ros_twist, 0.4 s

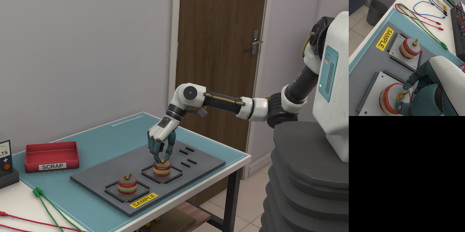R 444 -329 74, 0 0 -100, 70 71 0, 11, tips 16 28 125, 15 66 126, 7 43 74, -10 41 65, -21 39 59. Base. Camera 370 887 719, 3 -93 -38, -100 -5 5

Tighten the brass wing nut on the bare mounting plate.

twist: {linear: {x: -0.013, y: -0.019, z: 0.116}, angular: {x: -0.01, y: 0.00, z: 0.05}}
gripper: {position: 0.024}
thumb: {thumb_x: -0.004, thumb_y: -0.011, thumb_z: 0.001}
index: {index_x: 0.002, index_y: 0.009, index_z: 0.001}
middle: {middle_x: 0.000, middle_y: 0.000, middle_z: 0.000}
ring: {ring_x: 0.000, ring_y: -0.003, ring_z: 0.003}
little: {little_x: 0.000, little_y: 0.000, little_z: 0.000}
cmd_vel: {linear: {x: 0.000, y: 0.000}, angular: {z: 0.000}}
